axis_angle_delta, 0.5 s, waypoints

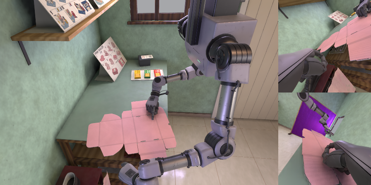R 253 -124 780, 6 39 -92, 52 77 37, 0, tips 33 80 92, 27 115 119, 5 40 64, -11 38 58, -27 36 54. L 476 301 801, 17 -25 -95, -54 78 -31, 0, tips 33 -78 95, 26 -110 121, 5 -40 64, -11 -38 59, -27 -36 54. Base. Camera 465 793 1653, -10 -81 -58, -99 15 -4

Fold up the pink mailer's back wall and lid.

right position: -0.1 -0.3 -1.1; rotation: -0.95 0.32 -0.04 1.9; thumb: -0.2 -1.1 1.1; index: -0.2 -2.2 0.7; middle: 0.0 0.0 0.0; ring: 0.0 0.0 0.0; little: 0.0 0.0 0.0
left position: 0.0 0.0 0.0; gripper: 2.8; thumb: 2.2 -2.6 -2.0; index: 0.4 -3.2 -2.3; middle: 0.0 -11.2 4.0; ring: -0.8 -10.0 4.5; little: -1.6 -7.8 3.8
base: 0.0 0.0 0.0
